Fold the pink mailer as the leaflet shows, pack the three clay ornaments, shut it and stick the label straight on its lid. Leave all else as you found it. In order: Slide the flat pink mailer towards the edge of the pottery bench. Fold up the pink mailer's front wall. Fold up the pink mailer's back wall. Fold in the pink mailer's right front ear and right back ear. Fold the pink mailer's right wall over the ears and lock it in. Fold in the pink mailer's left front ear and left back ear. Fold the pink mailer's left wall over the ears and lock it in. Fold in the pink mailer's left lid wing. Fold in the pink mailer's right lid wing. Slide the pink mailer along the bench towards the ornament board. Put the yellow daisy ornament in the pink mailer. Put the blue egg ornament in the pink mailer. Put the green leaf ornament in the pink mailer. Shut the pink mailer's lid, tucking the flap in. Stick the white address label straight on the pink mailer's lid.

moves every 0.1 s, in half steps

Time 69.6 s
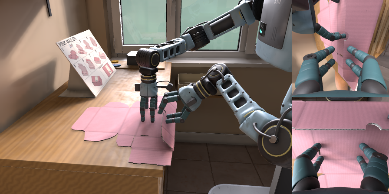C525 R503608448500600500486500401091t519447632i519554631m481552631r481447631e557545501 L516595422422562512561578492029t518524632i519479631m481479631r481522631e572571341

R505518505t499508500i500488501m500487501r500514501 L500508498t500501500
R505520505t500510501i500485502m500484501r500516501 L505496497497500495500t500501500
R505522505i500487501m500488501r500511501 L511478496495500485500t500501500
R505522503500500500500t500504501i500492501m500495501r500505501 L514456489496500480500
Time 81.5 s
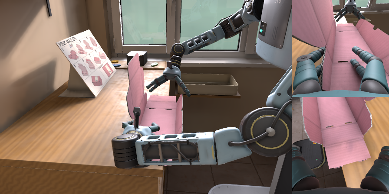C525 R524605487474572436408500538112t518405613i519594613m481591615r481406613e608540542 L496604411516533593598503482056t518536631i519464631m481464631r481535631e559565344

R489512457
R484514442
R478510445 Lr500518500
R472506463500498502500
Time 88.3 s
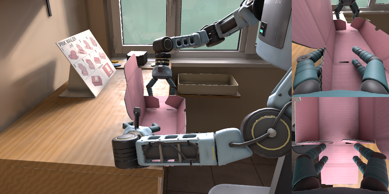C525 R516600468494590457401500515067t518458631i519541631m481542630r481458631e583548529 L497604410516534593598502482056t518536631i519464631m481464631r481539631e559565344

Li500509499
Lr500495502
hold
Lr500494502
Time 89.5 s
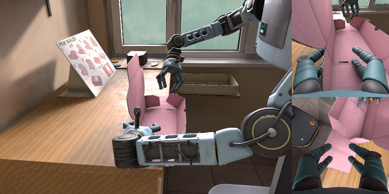C525 R527595482479574436414455475040t518471631i519528630m481528630r481471631e605537543 L497604410517534593598502481055t518536631i519465631m481464631r481538631e559565344

R561508567496432587500t500501501i500500501m500500501r500501501 Lr500491500
R559516565499436582500t500506499i500490498m500490498r500510498 Li500507500r500491501
R556528562502440577500t500498501i500503501m500503501r500497501 Lr500490501
R551538559504444575500
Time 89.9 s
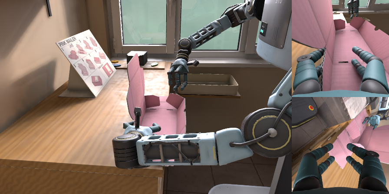C525 R536597492473563427454425453033t518475631i519524630m481524630r481476630e615527547 L497604410517534593598502482056t518536631i519464631m481464631r481538631e559565344

R544550552504454565500r500495501
R536560545502466549500
R526570533500478529500m500501500 Li500507499r500489500
R513576524499488513500
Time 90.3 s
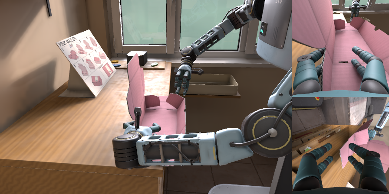C525 R542606499471556422483417447039t518472631i519528631m481528631r481472631e618529546 L497604410517534593598502482056t518536631i519464631m481464631r481537631e559565344

R499580515496494501500
R487578507495498497500e479578470 Lr500489500
R482564494497500495500 Li500507499r500488500
R482544481
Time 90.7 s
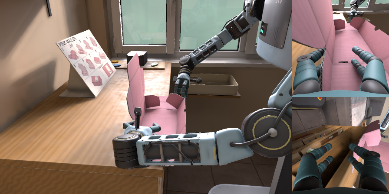C525 R540617500473554420483416449039t518472631i519528631m481528631r481472631e616541541 L497604410517534593598502482056t518536631i519464631m481464631r481537631e559565344

R484528471
R485518468
R488512474
R492506483500500500500
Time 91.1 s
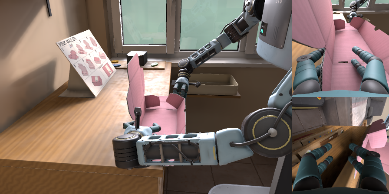C525 R538620495473554421483416448039t518472631i519528631m481528631r481472631e615545539 L497604410517534593598502482056t518536631i519464631m481464631r481537631e559565344

Lr500487499
hold
R498502498
Lr500487500
Rt500497500i500503500m500504501r500497500
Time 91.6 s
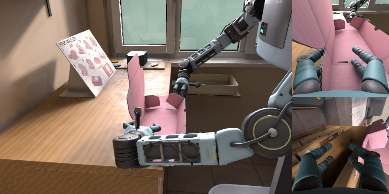C525 R538620495473554421483416449039t518472631i519528631m481527631r481472631e615545539 L497604410517534593598502482056t518536631i519464631m481464631r481537631e559565344

R498488498t500490500i500510500m500513500r500490500 Lr500486500
R498472498m500515500
R496454493m500515500 Li500507500
R495440487m500512500
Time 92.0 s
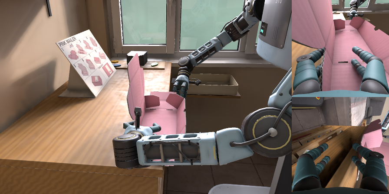C525 R538616495473554421483416449058t518463631i519537631m481539631r481463631e615543540 L497604410517534593598502482056t518536631i519464631m481464631r481537631e559565344

R495432478502498500500
R493428469503496497500m500506499
R489426459503492497500m500503499 Lr500485500
R487428448502486498500m500501500
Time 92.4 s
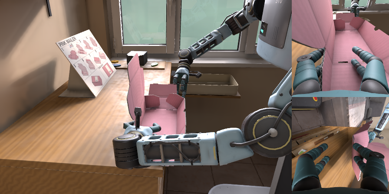C525 R538605490475556421483417447059t518462631i519537631m481544631r481463631e616536544 L497604410517534593598502482056t518536631i519464631m481464631r481537631e559565344

R481434441500480500500m500499500
R476442436500474500500m500499500
R468452435498470500500m500499500 Li500508499
R460462437496468501500m500499500
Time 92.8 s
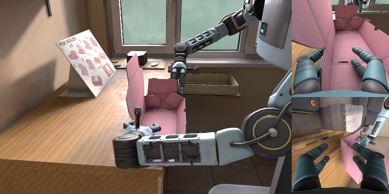C525 R535596480485556418491417445059t518462631i519537631m481541631r481463631e612537543 L497604410517534593598502482057t518536631i519463631m481464631r481537631e559565344

R452472439494472499500m500499501
R450478439494478499500m500499501 Lr500484499
R454486436494488499500e444540469 Li500508499
R461492435494502499500
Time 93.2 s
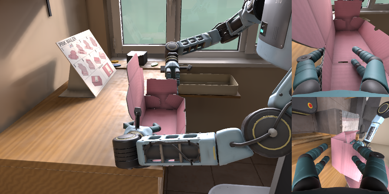C525 R528592471495553415497415447059t518462631i519538631m481538631r481463631e603545538 L497604410517534593598502482056t518536631i519464631m481464631r481537631e559565344

R482502446493530487500m500500499
R503512465492560471500m500500499 Li500508499
R523518481489580457500
R530520489487588450500 Li500508499
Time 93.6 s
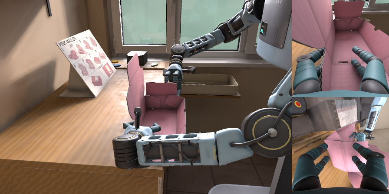C525 R528594465478551417470415456059t518462631i519538631m481538631r481463631e606545539 L497604410517534593598502481056t518536631i519464631m481464631r481537631e559565344

R532518489484588452500m500500501
R530518485483586457500 Lr500484498
R520514477485572470500 Li500509499
R512508471493552485500
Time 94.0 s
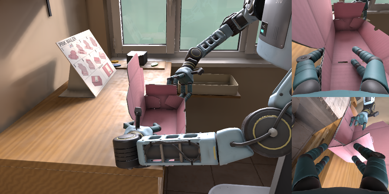C525 R532596463455553428439423482061t518462631i519539631m481538631r481463631e613537543 L497604410517534593598502482057t518536631i519463631m481464631r481536631e559565344

R501500465500530502500 Lr500484499
R492496463511514512500e498520492
R483490469523502522500 Li500510499
R475488479535492529500
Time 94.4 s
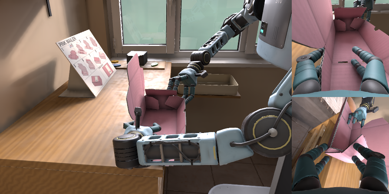C525 R532595458446553435442420483060t518462631i519539631m481538632r481463631e613538543 L497604410517534593598502482057t518536631i519463631m481464631r481536631e559565344

R472488484539486530500i500499500 Lr500483499
R470488486539484529500
R475492489529486520500i500499500
hold
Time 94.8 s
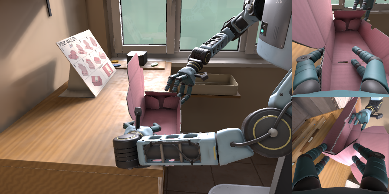C525 R528593456443556440456417465061t519461631i519538631m481538632r481463631e612542541 L497604410517534593598502482057t518536631i519463631m481464631r481536631e559565344

hold
Li500511499
hold
R492504500
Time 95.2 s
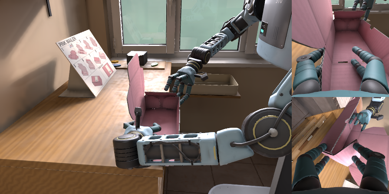C525 R528593456443557441457418463061t519461631i519538631m481538632r481463631e612543541 L497604410517534593598502482056t518536631i519463631m481464631r481536631e559565344

Rt500502500
R492504500504500499500
R485506495516498490500t500503500i500500501
R477508489534496476500t500503499
R472512483549496463500t500503499 Li500511499r500483499
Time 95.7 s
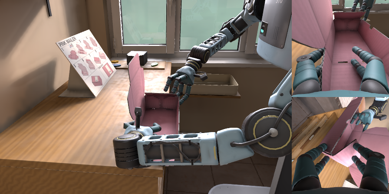C525 R527593456445562444455422458060t519462631i519538631m481538632r481462631e609544540 L497604410517534593598502482056t518536631i519464631m481464631r481536631e559565344

R472514482557498451500
R474518483560498446500t500502500
R478518484562498444500
R481520488556498447500
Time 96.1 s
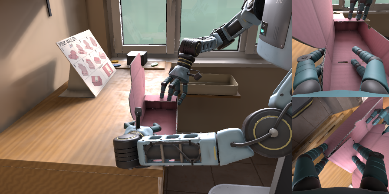C525 R524596453465587465438451439059t519463630i519538632m481538632r481462631e593553530 L497604410516534593598502482055t518536631i519465631m481464631r481536631e559565344

R485518489549498453500
R489514494536500466500t499501501 Li500509499
R491510498522500479500
Rm500500499
